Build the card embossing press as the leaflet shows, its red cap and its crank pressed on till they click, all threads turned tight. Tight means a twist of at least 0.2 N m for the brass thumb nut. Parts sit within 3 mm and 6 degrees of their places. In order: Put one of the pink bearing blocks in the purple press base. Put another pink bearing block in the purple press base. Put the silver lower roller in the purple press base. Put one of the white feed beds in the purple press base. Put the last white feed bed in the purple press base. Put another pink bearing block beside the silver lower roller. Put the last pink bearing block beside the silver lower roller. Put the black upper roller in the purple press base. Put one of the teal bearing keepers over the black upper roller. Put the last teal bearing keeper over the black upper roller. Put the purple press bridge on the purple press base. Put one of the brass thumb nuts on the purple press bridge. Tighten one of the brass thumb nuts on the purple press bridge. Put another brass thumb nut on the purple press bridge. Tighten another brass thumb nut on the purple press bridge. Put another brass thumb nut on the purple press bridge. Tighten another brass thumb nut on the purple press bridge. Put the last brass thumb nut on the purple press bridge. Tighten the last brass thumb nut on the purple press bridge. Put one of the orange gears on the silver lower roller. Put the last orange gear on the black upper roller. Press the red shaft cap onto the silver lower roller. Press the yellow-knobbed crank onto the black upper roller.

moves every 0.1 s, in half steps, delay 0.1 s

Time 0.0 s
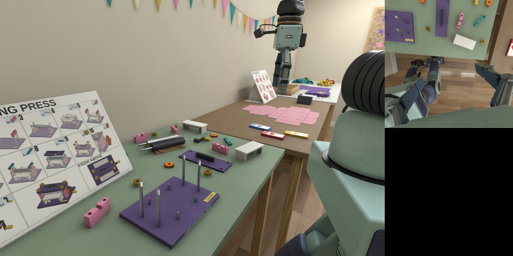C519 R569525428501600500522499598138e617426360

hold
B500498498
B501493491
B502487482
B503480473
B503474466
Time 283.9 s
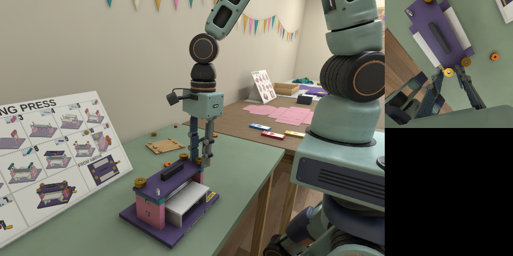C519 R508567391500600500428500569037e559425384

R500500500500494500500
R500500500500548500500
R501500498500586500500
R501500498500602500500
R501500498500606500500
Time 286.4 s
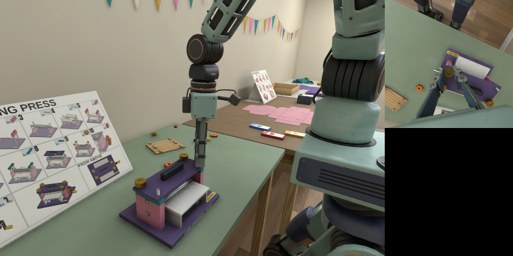C519 R508567392500600500499500400024e555432355

R500502500498560499500e490516470
hold
R500502500498504499500
hold
hold
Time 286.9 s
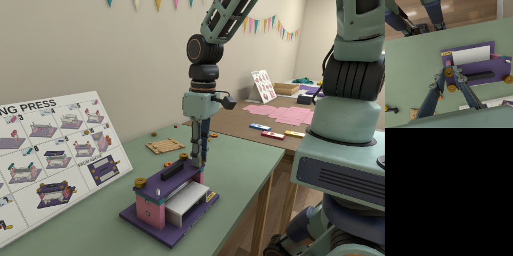C519 R508567392500600500453500412024e554435348

R500502500500482500513
R500502500500462500500
R500502500500430500500
R500500500500404500500
R502498501499392502500
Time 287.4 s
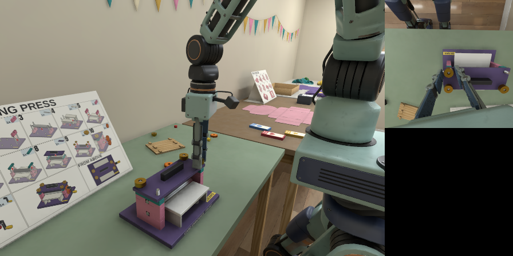C519 R508567391500600500480500402037e554433352

R500498500499390502500
R500498500500390500500
R500500500500388500500
R500500500499390502500
R500500500499390502500
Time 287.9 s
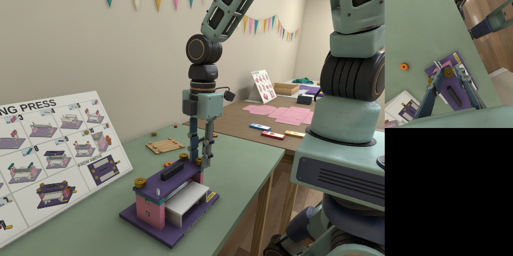C519 R508567391500600500574500432037e556428364

R500498500502388501500
R500498500502390501500
R500500500499388502500
R500500500500390500500
R500500500500388500500
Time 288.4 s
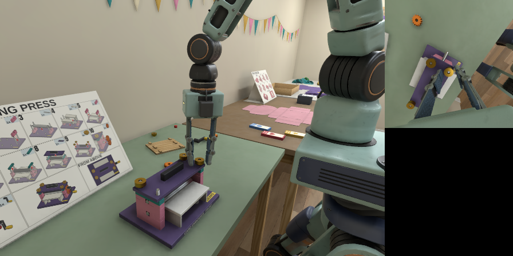C519 R508567391500600500596500529037e557426373

R500500500500388500500
R500500500500388500500
R500500500499390502500
R500500500499388502500e504498516
R500500500502390501500
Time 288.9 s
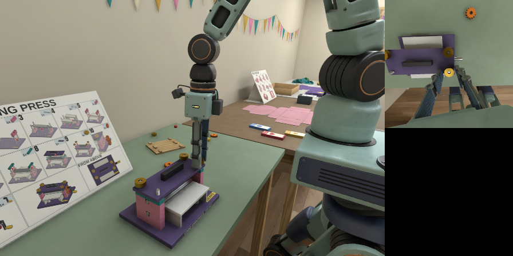C519 R508567391500600500523500597037e558425380

R501500498502388501500
R500498500500390500500
R499500502500390500500
R500500500500398500463
R500500500500440500500
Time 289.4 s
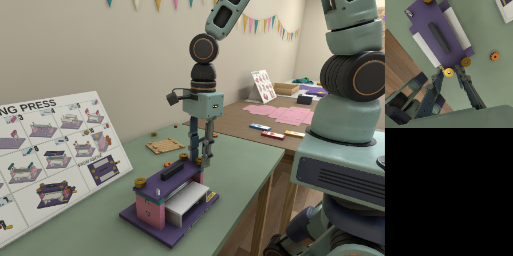C519 R508567391500600500428500569037e559425385

R500500500500494500500
R500500500500548500500
R500500500500586500500
R500500500500600500500
R501500498500602500500
